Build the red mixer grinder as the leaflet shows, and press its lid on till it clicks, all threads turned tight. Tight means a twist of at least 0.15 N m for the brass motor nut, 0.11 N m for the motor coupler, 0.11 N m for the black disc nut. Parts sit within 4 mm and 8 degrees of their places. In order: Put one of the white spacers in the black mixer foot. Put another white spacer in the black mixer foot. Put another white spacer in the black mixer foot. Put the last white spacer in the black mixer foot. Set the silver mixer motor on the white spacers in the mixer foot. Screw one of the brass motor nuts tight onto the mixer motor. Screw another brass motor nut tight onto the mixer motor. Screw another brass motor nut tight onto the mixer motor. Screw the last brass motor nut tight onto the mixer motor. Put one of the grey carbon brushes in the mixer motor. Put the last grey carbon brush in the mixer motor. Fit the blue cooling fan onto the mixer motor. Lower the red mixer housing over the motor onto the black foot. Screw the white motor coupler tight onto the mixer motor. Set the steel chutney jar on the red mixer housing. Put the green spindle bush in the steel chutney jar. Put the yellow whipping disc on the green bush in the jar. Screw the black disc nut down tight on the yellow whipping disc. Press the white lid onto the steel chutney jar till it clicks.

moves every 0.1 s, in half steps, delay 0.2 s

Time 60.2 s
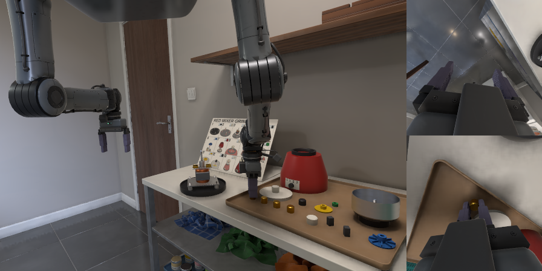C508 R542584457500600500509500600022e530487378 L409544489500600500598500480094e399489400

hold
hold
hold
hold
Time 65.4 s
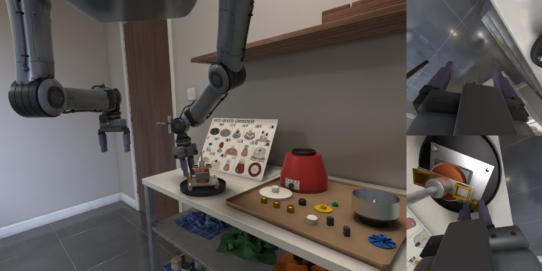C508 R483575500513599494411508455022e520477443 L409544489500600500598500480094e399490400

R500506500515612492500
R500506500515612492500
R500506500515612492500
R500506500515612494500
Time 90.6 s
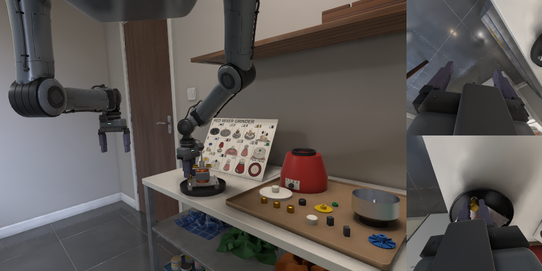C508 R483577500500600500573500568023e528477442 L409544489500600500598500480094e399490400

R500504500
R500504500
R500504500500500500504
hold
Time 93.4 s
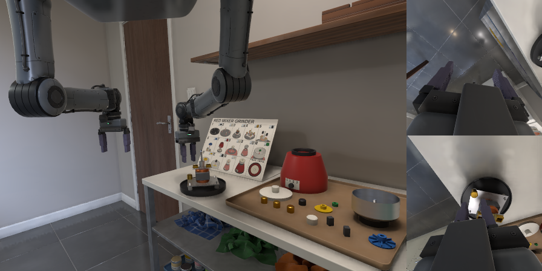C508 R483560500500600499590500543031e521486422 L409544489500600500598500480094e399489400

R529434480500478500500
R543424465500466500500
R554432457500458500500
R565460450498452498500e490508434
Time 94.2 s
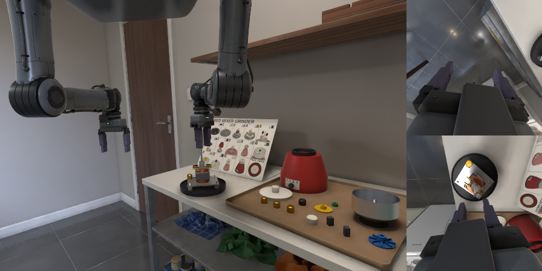C508 R501542485500600500559500581041e518489401 L409543489500600500598500480094e399490400

R571542447500446498500
R570550444498446500500
R570552444498446500500
R569552446500446500500
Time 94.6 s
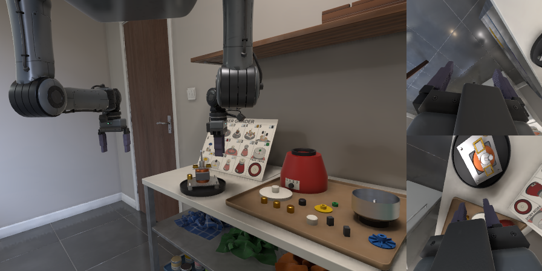C508 R517550473500600500521500598041e521489390 L409544489500600500598500480094e399489400

R571552447500446500500
R569552446500446500500
R569552448500446500500
R569552446500448500500
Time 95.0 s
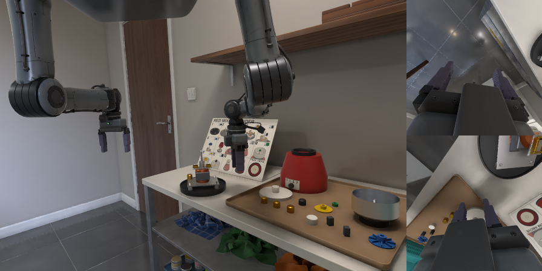C508 R534563460500600500474500597041e543486381 L409544489500600500598500480094e399489400

R567552448500450500500
R551548460500460500500
R534540474500472502500
R516522488500486502500
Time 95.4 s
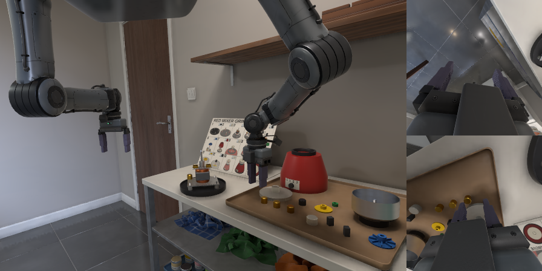C508 R548574449501600500441501581041e565477378 L409544489500600500598500480094e399489400

R506506497
hold
hold
R498526500500500500496e492506503
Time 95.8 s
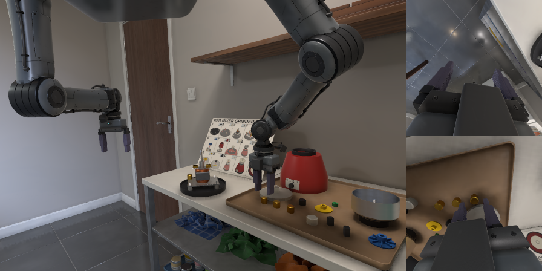C508 R550577448500600500436500577041e567475378 L409544489500600500598500480094e399489400

R500548500502500500477
R498534500
R502510500500500498500
hold
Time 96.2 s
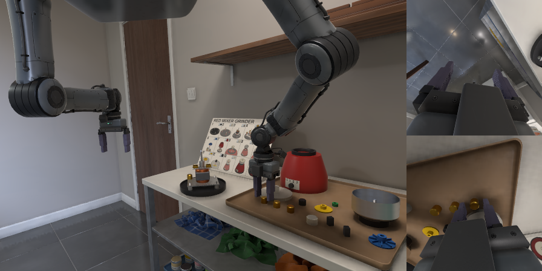C508 R550583447500600500436500577041e566476379 L409544489500600500598500480094e399489400

hold
hold
hold
R500500500500500500494
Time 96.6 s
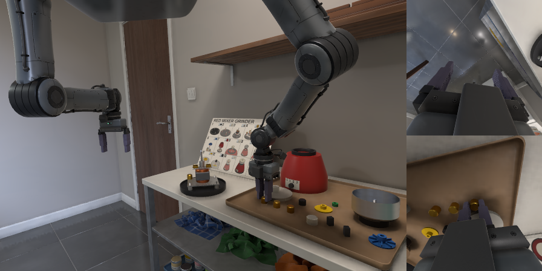C508 R550584448500600500436500577022e566477380 L409544489500600500598500480094e399489400

hold
hold
R498488500
R496474503500494500500
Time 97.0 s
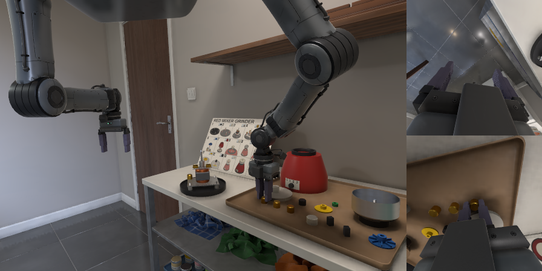C508 R550584448500600500436500577022e566477380 L409544489500600500598500480094e399489400

R477460519500466500500
R457452539500436500500
R441456553500414500500e510506560
R434466556498404502500e503510573
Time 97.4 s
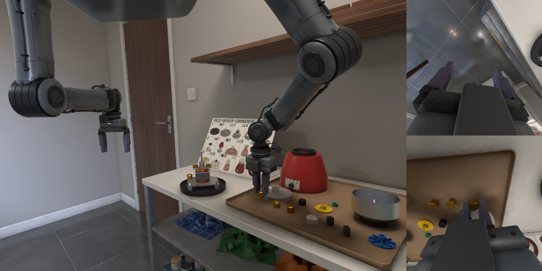C508 R547577450501600500423500564022e568476380 L409544489500600500598500480094e399489400

R432472556498400502500e497508582
R434476556500400500500e493506586
R432480556500402500500e487504587
R432484556500402500500e480502590
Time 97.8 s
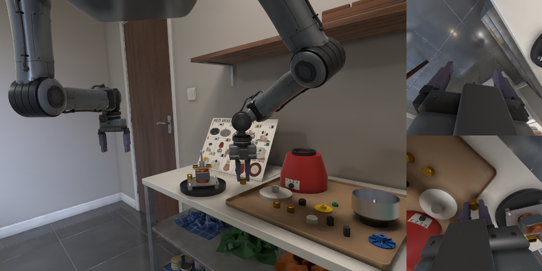C508 R532570463500600500400500496022e569477396 L409543490500600500598500480094e399489400

R434490558500400500500e474498589
R437496554500402500500e469496587
R446504545500420502500e470494573
R459514533500440502500e473496553
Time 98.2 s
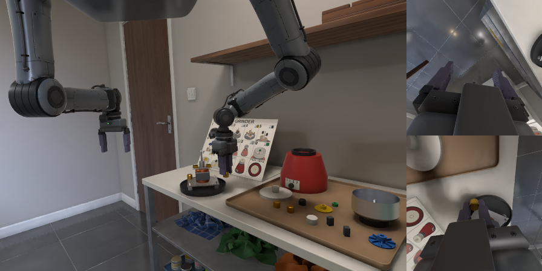C508 R518567475501600501430501428022e565477415 L409544489500600500598500480094e399489400

R480512518500468500500
R493504505500490500500
hold
hold
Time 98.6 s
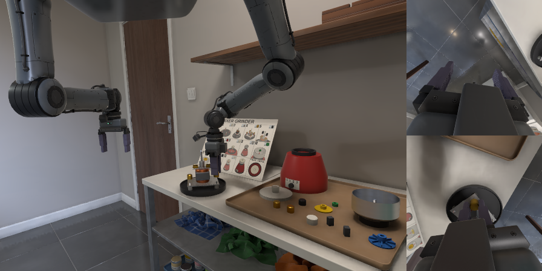C508 R510569481500600500461500408022e560476427 L409544489500600500598500480094e399489400

hold
hold
R500510500
R500520500
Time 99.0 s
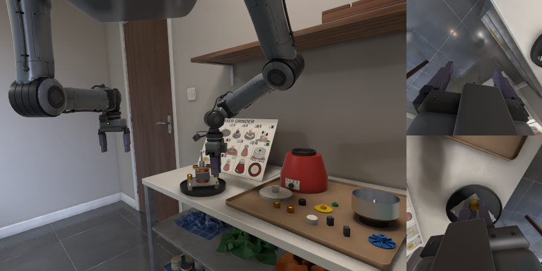C508 R511569481500600500461500408022e560476427 L409544489500600500598500480094e399489400

R498524500
R498524500
R500522500
R500516500
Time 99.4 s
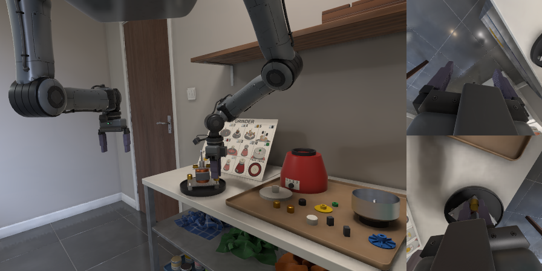C508 R510573481500600500461500408022e559477428 L409544489500600500598500480094e399489400

R500508500
hold
hold
R500506500500514500500
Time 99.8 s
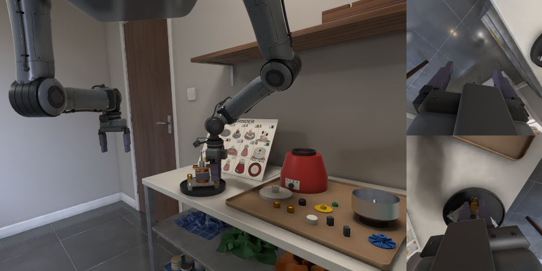C508 R510576481500600500461500408022e558477428 L409544489500600500598500480094e399489400

R500506500502528502500
R498506500504534515500
R498506502507544525500
R498506502503570523500e507514446
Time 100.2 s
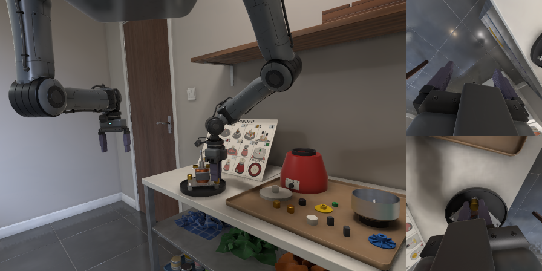C508 R510576481498600501450500414022e558477427 L409544490500600500598500480094e399489400

R500506502492596513500
R500506502485608508500
R500506502485612508500e453528458
R500506500485612506500
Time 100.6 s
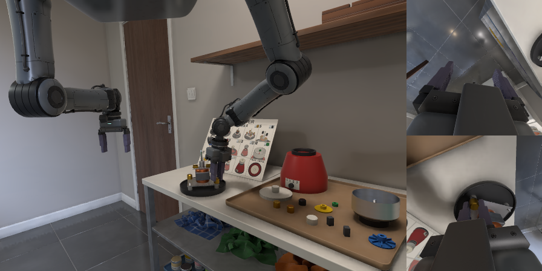C508 R510575481488599506411491455022e559480417 L409544489500600500598500480094e399490400

R500508500487612508500e443526454
R498508500487612508500e439522456
R498508500487612508500e437518460
R498508500487612508500e434516463
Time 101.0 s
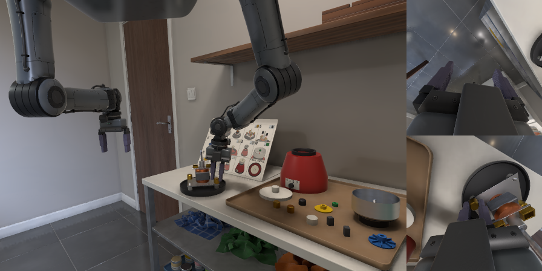C508 R511575481488599505412487546022e545487405 L409544489500600500598500480094e399489400

R498508500487612508500e434512467
R498508500487610508500e435508472
R498508500487610506500e438504478
R498508500485612506500e440502482
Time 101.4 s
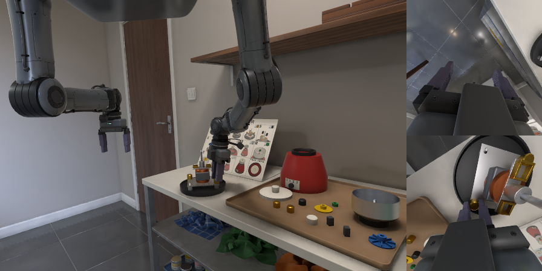C508 R511575481487599505466491594022e535489398 L409544489500600500598500480094e399489400

R498506502485612506500e441500488
R496506501487612506500
R496506501487612506500
R498506502487612508500
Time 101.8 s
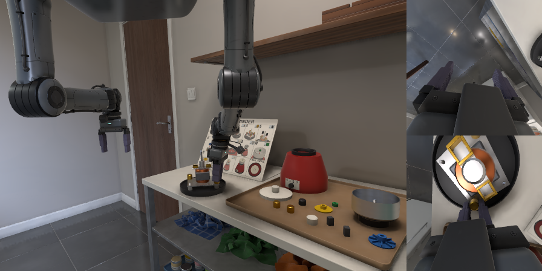C508 R511576481488599505547501588022e522490394 L409544489500600500598500480094e399490400

R498506502485610508500
R498506502485610508500e460494513
R498506502485612508500e481496510
R498508502487612508500e493498505
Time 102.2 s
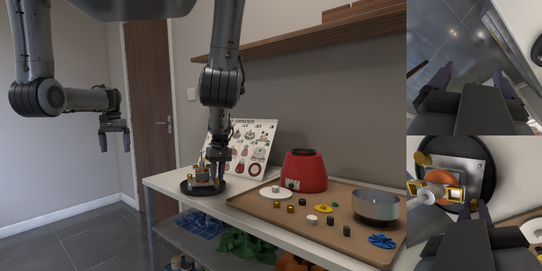C508 R511576481488599505596510524022e511488394 L409544489500600500598500480094e399490400

R498508502487612508500e494500503
R498508502487612508500e496500503
R500508502487612508500e498500502
R500508502487612508500e496498503
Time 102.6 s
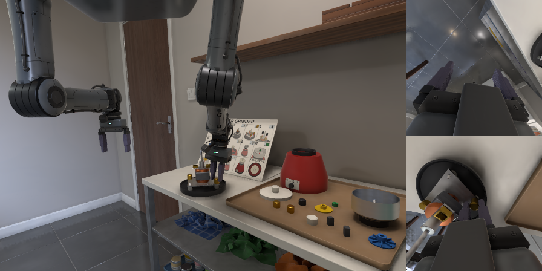C508 R510575481488599505575512435022e509488394 L409544489500600500598500480094e399490400

R500506502487610506500e496500501
R500506502487610504500e498500502
R500506502487612504500e498500500
R500504502487612506500e502500500
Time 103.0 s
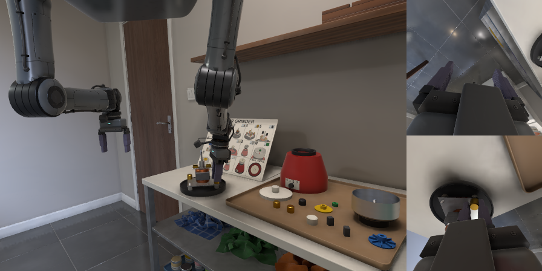C508 R510576481487599505513506401022e509488395 L409544489500600500598500480094e399490400

R500504502487610506500e500500502
R500502502485612506500e500498502
R500502502487604506510e502500502
R500502502491566505507
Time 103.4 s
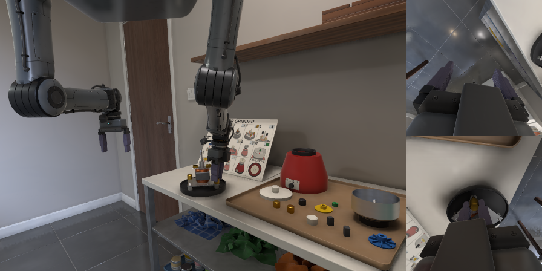C508 R510576481488599506435496424022e509488394 L409544489500600500598500480094e399490400

hold
hold
hold
hold
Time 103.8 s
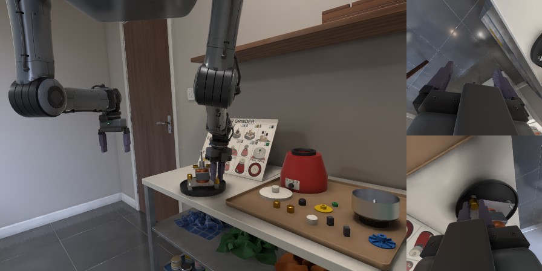C508 R510576481488599506411492455029e508488394 L409544489500600500598500480094e399490400

hold
hold
hold
R502490498
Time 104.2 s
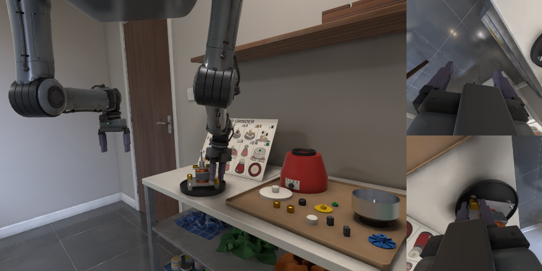C508 R510576481487599506411491455029e508488395 L409544489500600500598500480094e399490400

R504480497
R509484495500490500500
R511494495502472498500e519504490
R508498497508440497500e534506490
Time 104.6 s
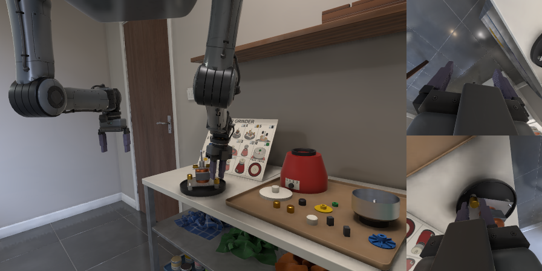C508 R511573481487599506411491454029e508488394 L409544489500600500598500480094e399489400

R502500498513408496500
R500500500515394494500
R500500502515392494500
R500500500513392496500
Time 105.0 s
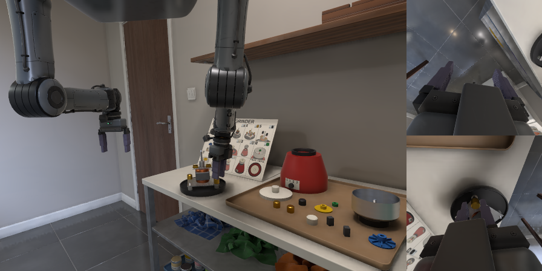C508 R512573480487599506447498415029e515489392 L409544489500600500598500480094e399490400

R500500500513392496500e553502515
R498500502515392496500
R500500500513392496500
R500500500513392496500
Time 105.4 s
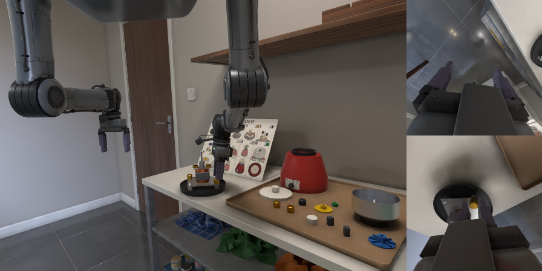C508 R512573481487599506527509404029e526490393 L409544490500600500598500480094e399490400

R500500500515392494500e570490533
R500500500515392494500
R502500500513394496500
R500500500513394496500
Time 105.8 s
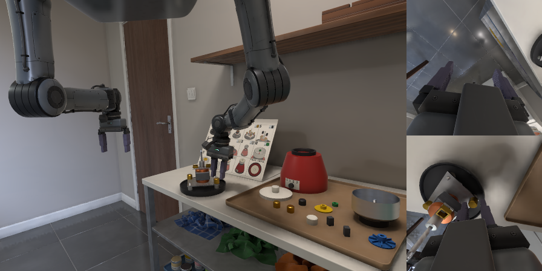C508 R512573480488599506589514457029e540488399 L409544489500600500598500480094e399490400

R500500500513392496500
R500500500513392494500
R500500502513392494500
R500500500513392496500
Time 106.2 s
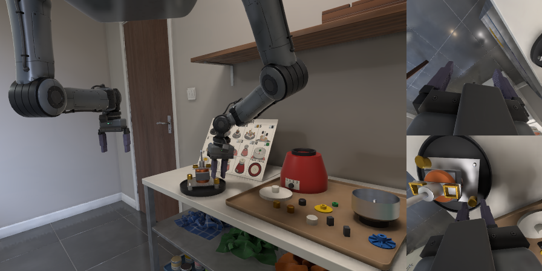C508 R512573480487599505592510538029e553484408 L409544489500600500598500480094e399490400

R500500500513392496500
R500500500515392496500
R498500500515392496500
R500500500515392494500
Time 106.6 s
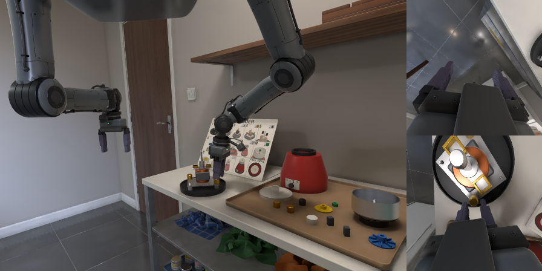C508 R512573480487599505534500594029e563478417 L409544489500600500598500480094e399490400

R500500502515392494500
R500500500513392494500
R500500500513392494500
R500498500515392496500
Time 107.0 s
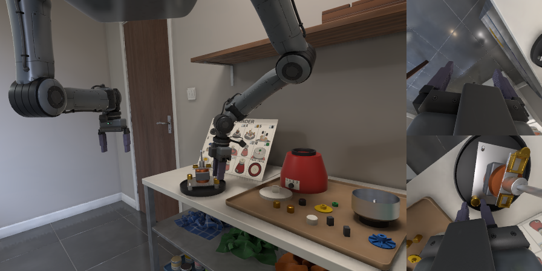C508 R512573480487599505454489588029e568472426 L409544489500600500598500480094e399490400

R500498500515392496500
R498500500513392494500
R498500502513392494500
R500500502515392494500
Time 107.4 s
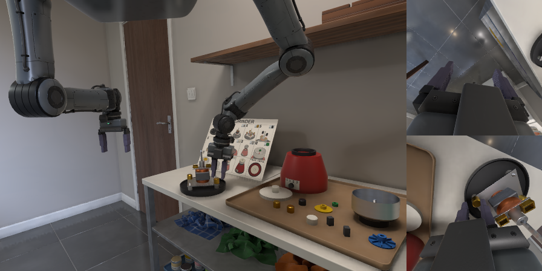C508 R512573480487599505404486524029e571466433 L409544489500600500598500480094e399490400

R502500500515390494500
R494500501513390494500
R489500505513400496500
R494500503508438497500
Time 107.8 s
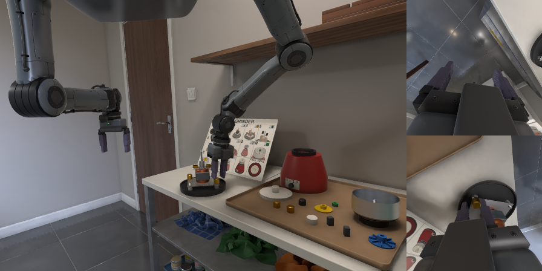C508 R512573480488599506418493444029e572461441 L409544489500600500598500480094e399490400

hold
R498500500
hold
R500502500500500500500
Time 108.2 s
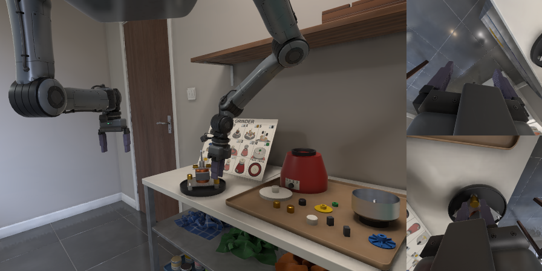C508 R511573481487599506444498417029e571458445 L409544489500600500598500480094e399490400

R500510500
R496520499500500500488
R496514499
R500504500
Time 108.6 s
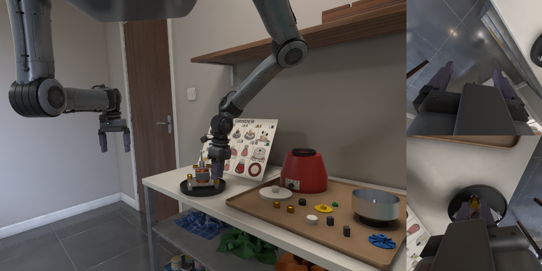C508 R511574481488599506444498417029e570459445 L409544489500600500598500480094e399490400

hold
hold
hold
R500500500498508502500
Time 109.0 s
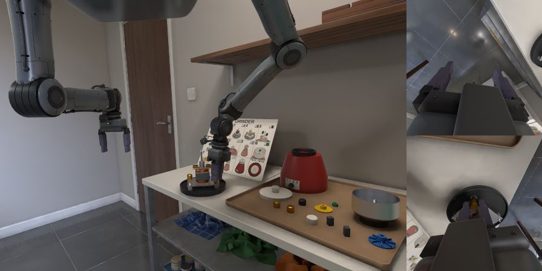C508 R511576481487599506444498417022e569459445 L409544489500600500598500480094e399490400

R500500500494546503494
R498500500489588505500
R498500500487608506500
R498502500485610508500
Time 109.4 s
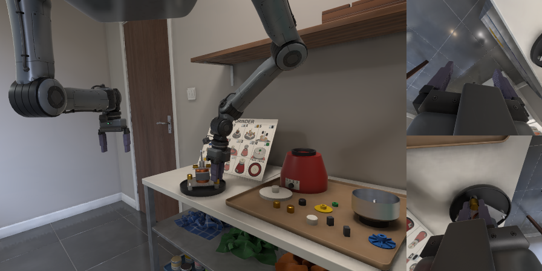C508 R511576481488599506426495433022e569461444 L409544489500600500598500480094e399490400

R498502500485610508500
R498502500485610508500
R498502500487610508500
R498502500487610508500
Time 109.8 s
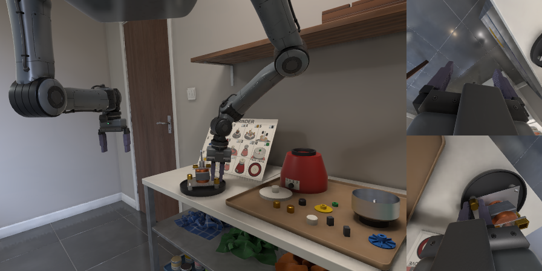C508 R511576481488599505403487522022e568468435 L409544489500600500598500480094e399490400

R498502500487610508500
R498502500485610506500
R498502500485610506500
R498502500485610506500
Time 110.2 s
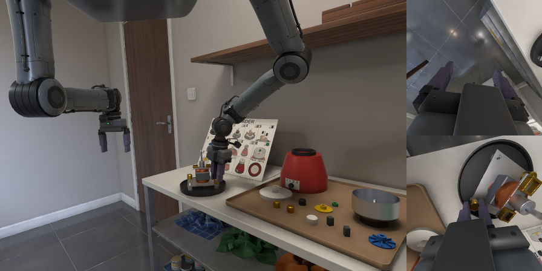C508 R511576481487599506444488582022e567472428 L409544489500600500598500480094e399490400

R498502500487610506500
R498502502485612506500
R498502502485612506500
R498500502485610506500
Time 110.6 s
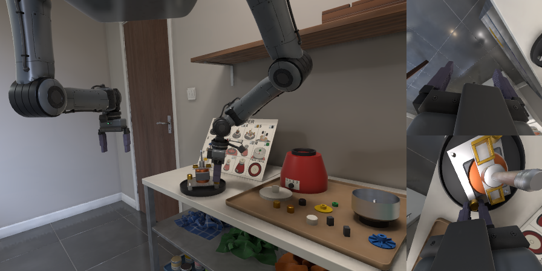C508 R511576481488599506524497597022e562478420 L409544489500600500598500480094e399490400

R498500502487610508500
R498500502487610508500
R498502502485610508500
R498502502485610508500
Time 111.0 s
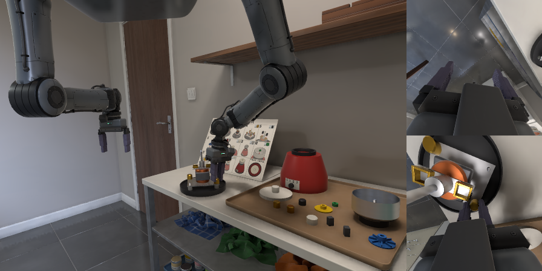C508 R511576481488599506588508546022e554484410 L409544489500600500598500480094e399490400

R498502502487610508500
R498502502487610508500
R500502502487610508500
R500502502487610506500
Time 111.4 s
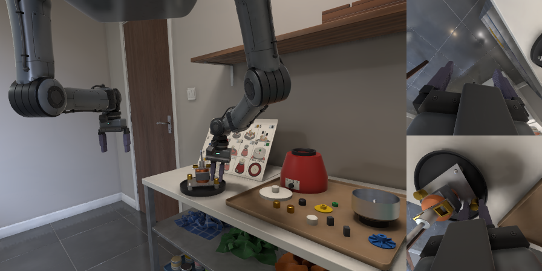C508 R510576481488599505588513454022e537489399 L409544489500600500598500480094e399490400

R500502502485610506500
R500502502485610506500
R500502502487610506500
R500500502487610506500
